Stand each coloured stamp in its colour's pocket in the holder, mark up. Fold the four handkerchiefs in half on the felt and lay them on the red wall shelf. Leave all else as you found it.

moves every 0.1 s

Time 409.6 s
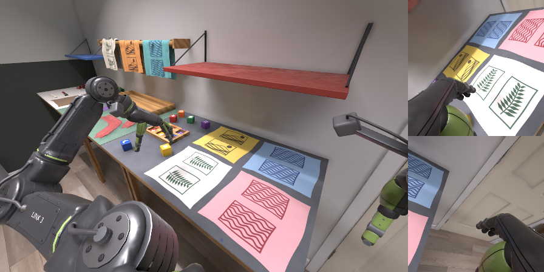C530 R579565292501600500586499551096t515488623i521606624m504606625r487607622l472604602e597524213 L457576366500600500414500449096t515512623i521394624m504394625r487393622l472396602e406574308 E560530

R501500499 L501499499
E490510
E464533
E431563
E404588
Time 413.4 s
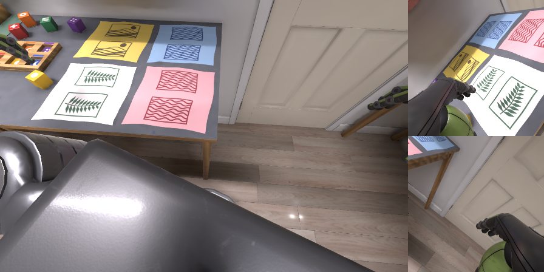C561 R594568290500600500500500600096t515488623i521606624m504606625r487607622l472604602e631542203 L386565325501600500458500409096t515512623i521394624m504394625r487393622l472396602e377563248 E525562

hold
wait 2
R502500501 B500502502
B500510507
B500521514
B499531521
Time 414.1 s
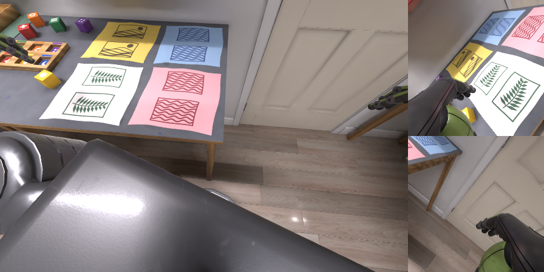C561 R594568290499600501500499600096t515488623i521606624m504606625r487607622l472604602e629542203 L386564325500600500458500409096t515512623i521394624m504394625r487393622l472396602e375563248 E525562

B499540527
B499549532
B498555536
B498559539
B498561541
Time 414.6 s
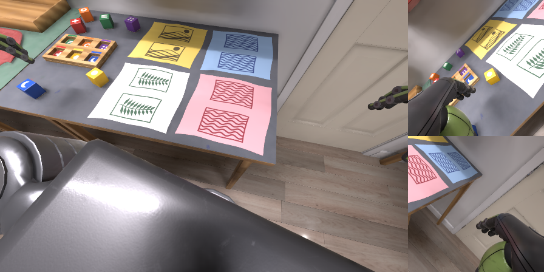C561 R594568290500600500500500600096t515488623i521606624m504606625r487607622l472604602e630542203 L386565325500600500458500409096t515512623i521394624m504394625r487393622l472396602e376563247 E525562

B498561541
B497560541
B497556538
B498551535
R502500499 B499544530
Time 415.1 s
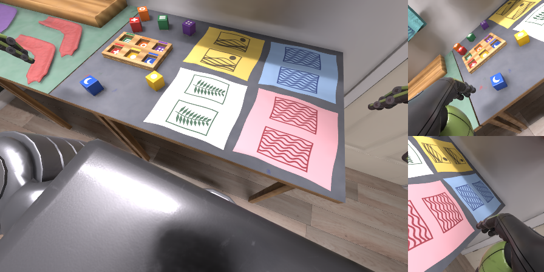C562 R594567290500600500500500600096t515488623i521606624m504606625r487607622l472604602e633542200 L386565324501600500458500409096t515512623i521394624m504394625r487393622l472396602e380563248 E525562

B500536524
B500527517
B500516511
hold
hold
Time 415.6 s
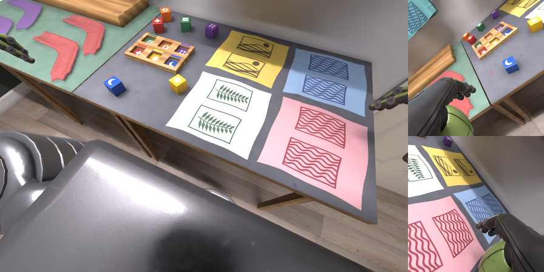C562 R595567290500600500500500600096t515488623i521606624m504606625r487607622l472604602e631542202 L387565324501600500458500409096t515512623i521394624m504394625r487393622l472396602e378563247 E525562

hold
hold
hold
hold
hold
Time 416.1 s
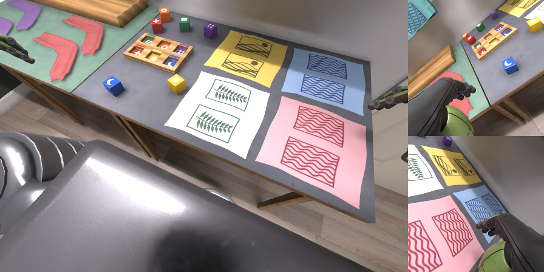C561 R594567290500600500500500600096t515488623i521606624m504606625r487607622l472604602e631542203 L386565325501600500458500409096t515512623i521394624m504394625r487393622l472396602e377563248 E525562

hold
hold
E500490
E500468
E500444
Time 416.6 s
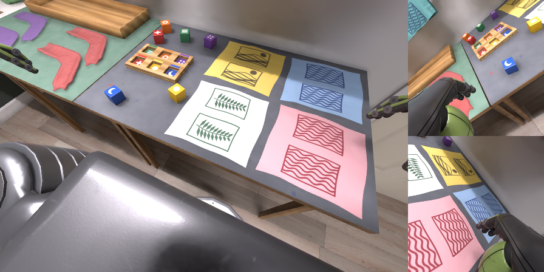C557 R594569289500600500500500600096t515488623i521606624m504606625r487607622l472604602e631543202 L386566323501600500458500409096t515512623i521394624m504394625r487393622l472396602e377564246 E525558

E500434
E500446
hold
hold
hold
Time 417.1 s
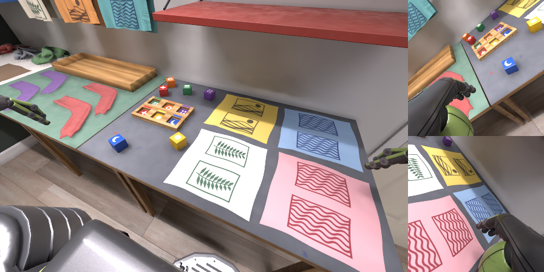C545 R594573286500600500500500600096t515488623i521606624m504606625r487607622l472604602e631547199 L386570320501600500458500409096t515512623i521394624m504394625r487393622l472396602e377568243 E525545

hold
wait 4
Li501500500r500511501l500502501
Li502500500m501500500r500542494l502524507
Li502500500m502500500r502564467l506554496
Lr503551448l507561468
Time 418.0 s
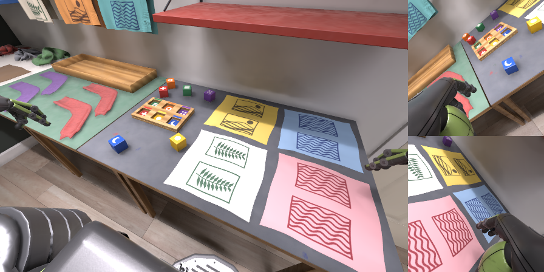C544 R594573286500600500500500600096t515488623i521606624m504606625r487607622l472604602e631547199 L386570320501600500458500409096t515512623i523395624m505394625r488449603l476437606e377568243 E525545

Lr502524456l504538454
Lr501504479l502512463
Ll500500483
Lt500499500m500501500r500499495l501500494
L504500502
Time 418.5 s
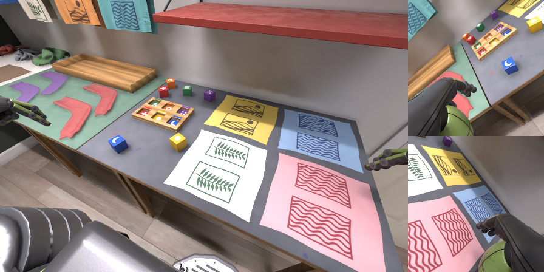C544 R594573286500600500500500600096t515488623i521606624m504606625r487607622l472604602e631547199 L386570320501600500458500409096t515512623i523394624m506394625r490460568l479461560e377568243 E525545

L508502504500501500500i501502501
L515505508500503500500t500498501i501503501m500503500r500500499
L523508511500504500500t500497501i500504501m500501500
L530511515500505500500t500495501i500505500m500505500
L535513517500506500500t500494501i500501500m500501500
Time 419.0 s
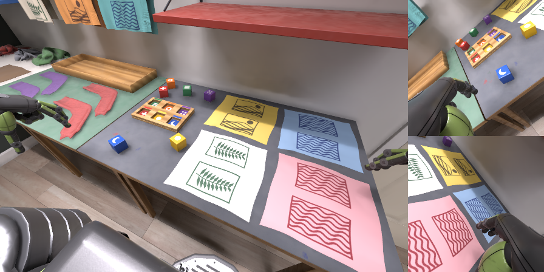C544 R594573286500600500500500600096t515488623i521606624m504606625r487607622l472604602e631547199 L397575326501600500452500412093t515507624i524400625m506398625r490460566l479461559e376568246 E525545

L538514518500507501500t500486502i500504501m500506500r500500498l500499499e498500516
L539515519500507500500t500495500i500505500m500505500r500500499l500499500
L539515519500507500500i500505500
L538515518500507500500t500500499i500503499m500505500r500500501l500500501
L536513517501506500500t500497500i500504500m500505500
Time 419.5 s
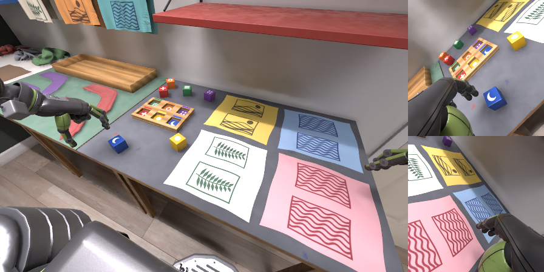C544 R594573286500600500500500600096t515488623i521606624m504606625r487607622l472604602e631547198 L418583336500600499441499420079t515499625i524406625m506405625r490460566l479461559e375566255 E525545

L531511515501505500500t500496500i500505500m501505500
L524508512500505500500t500496500i500505500m501505500e500496519
L516505508t500497500i500501500m500502500e500500512
L509503504t500487500i500506501m500507500r500500498l500500498
Lt500496500i500503500m500503500r500500499l501500500
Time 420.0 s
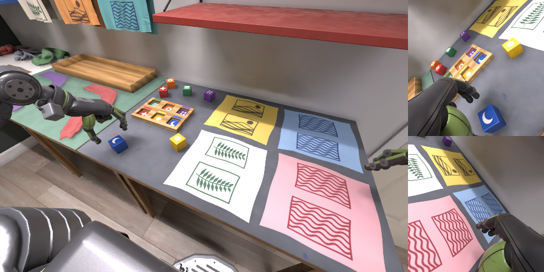C544 R594573286500600500500500600096t515488623i521606624m504606625r487607622l472604602e631547198 L427587340500600500436499423062t515490625i524413626m506412625r490460565l478461559e375564263 E525545

L501499500500501500500t500490500i500507500m500506500r500500498l500500498
L500499500t500506499i500498499m500498500r500500501l500500501
hold
Lt500508500
hold
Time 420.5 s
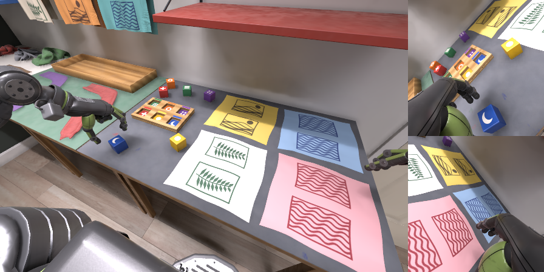C544 R594573286500600500500500600096t515488623i521606624m504606625r487607622l472604602e631547198 L427587340500600500436499423066t515493624i524412625m506412625r490460566l478461559e375564264 E525545

hold
L501503501
L501508501
L502514501501499500500
L502518501
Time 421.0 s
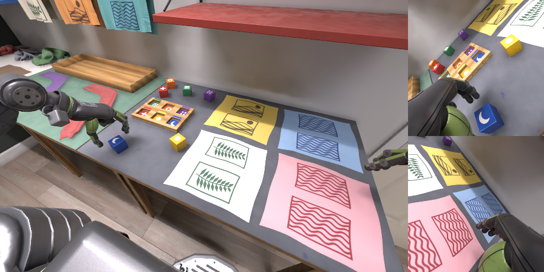C544 R594573286500600500500500600096t515488623i521606624m504606625r487607622l472604602e631547198 L427592341500600500436500423068t515495625i524412625m506412625r490460566l478461559e375564262 E525545

L501520501500500499500
L501518501
L501513501500500500500
L501507500
L501503500
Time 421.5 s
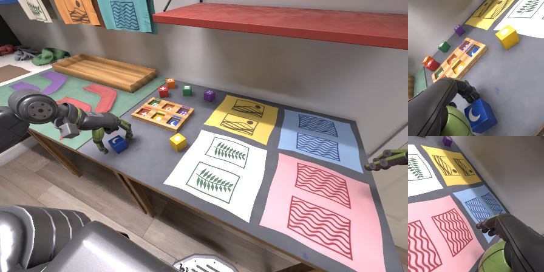C544 R594573286500600500500500600096t515488623i521606624m504606625r487607622l472604602e631547198 L428599341500600500436500423068t515495625i524412625m506412625r490460566l478461559e375564260 E525545

hold
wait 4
L501498501
Le500503501
hold
hold
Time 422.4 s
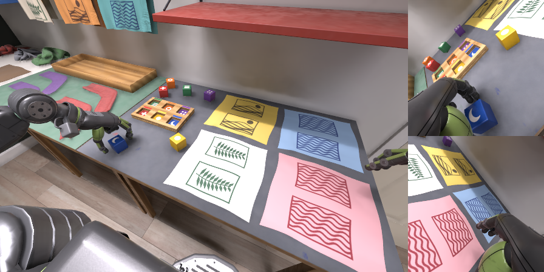C544 R594573286500600500500500600096t515488623i521606624m504606625r487607622l472604602e631547198 L428599341500600500436501423068t515495625i524412625m506412625r490460566l478461559e375564260 E525545

hold
Lt500496500i500506500m500505500
hold
Lt500496500i500506500m500505500
Lt500496500i500505500m500505500
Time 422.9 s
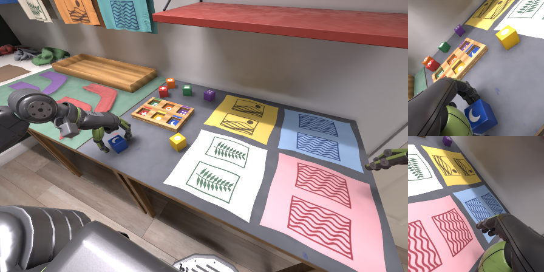C544 R594573286500600500500500600096t515488623i521606624m504606625r487607622l472604602e631547199 L428599341500600500436501423059t515491625i524418625m506417625r490460566l478461559e375564260 E525545

Li500505500m500505500
Lt500496500i500505500m500505500
Lt500496500i500505500m500505500
Lt500496500i500505500m500505500
Lt500496500i500504500m500505500
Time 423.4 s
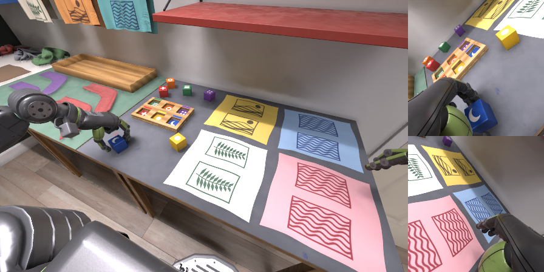C544 R594573286500600500500500600096t515488623i521606624m504606625r487607622l472604602e631547198 L428599341500600500436500423045t515486625i524426625m506425625r490460566l478461559e375564260 E525545

Lt500495500i500504500m500505500
Lt500495500i500504500m500505500
Lt500495500i500504500m500505500
Lt500499500i500504500m500505500
Lt500495499i500501500m500502499
Lt500488498i499503499m500504498r500500498l501500498
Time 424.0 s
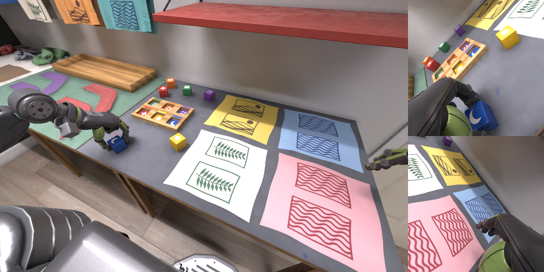C544 R594573286500600500500500600096t515488623i521606624m504606625r487607622l472604602e631547198 L428599341500600500436501423037t515483625i524430625m506431626r490460566l478461559e375564261 E525545

Lt501480496i499506498m500506497r500500497
Li499507498m500508497l501500497
Lt501482496i499509498m499509497r500500497
Lr500500497l501500498
Ll501500498
Lr500500497l500500498
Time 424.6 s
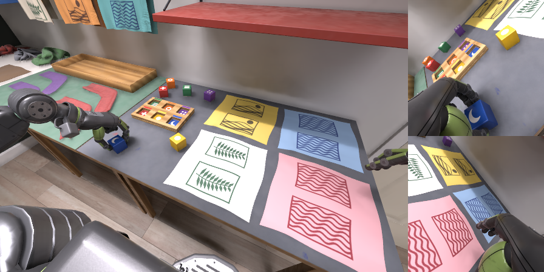C544 R594573286500600500500500600096t515488623i521606624m504606625r487607622l472604602e631547198 L428599341500600500436500423035t515480624i523430625m506430625r490460561l479461555e375564260 E525545

hold
L501496500r500499497l500500498
L501492500
L503485502
L507479505r500499498l500499499
